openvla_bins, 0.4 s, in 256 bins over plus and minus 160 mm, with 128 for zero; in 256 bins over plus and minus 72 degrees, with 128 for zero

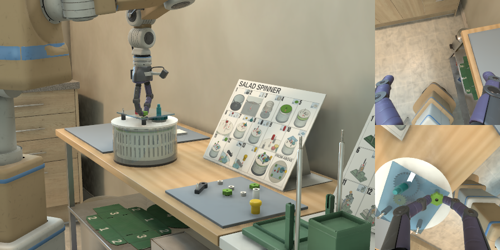R -144 -45 1769, 0 98 21, -39 20 -90, 18, tips 0 -19 146, 0 16 145. L -637 -163 2010, -15 78 60, 94 -8 34, 126, tips 0 95 133, 0 -94 134. Base. Camera 500, -1 -98 -21

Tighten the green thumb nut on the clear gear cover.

128 128 128 129 215 146 6 128 128 128 128 128 128 128 128 128 128 128 128 255 128 128 128 128 128 128 128 128 128
